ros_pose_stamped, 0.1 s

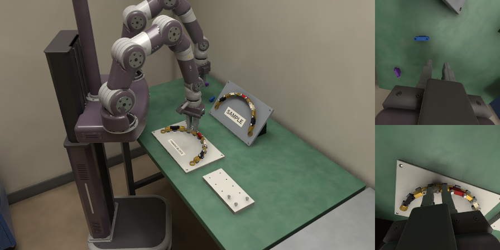R 341 1 896, 0 -1 -100, 86 -51 0, 22. L 393 287 954, 0 0 -100, -80 -60 0, 26. Base. Camera 267 -1169 1753, 4 81 -59, 100 -4 1
right_pose: {position: {x: 0.3405, y: 0.0013, z: 0.8961}, orientation: {x: 0.868, y: 0.496, z: -0.003, w: 0.002}}
right_gripper: {position: 0.0216}
left_pose: {position: {x: 0.3927, y: 0.2867, z: 0.9544}, orientation: {x: 0.896, y: -0.445, z: -0.002, w: 0.000}}
left_gripper: {position: 0.0263}
base: {forward: 0.0000, left: 0.0000, turn_left: 0.000}

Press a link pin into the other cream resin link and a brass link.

right_pose: {position: {x: 0.3423, y: -0.0038, z: 0.9083}, orientation: {x: 0.868, y: 0.497, z: -0.003, w: 0.002}}
left_pose: {position: {x: 0.3927, y: 0.2866, z: 0.9544}, orientation: {x: 0.896, y: -0.445, z: -0.003, w: 0.000}}
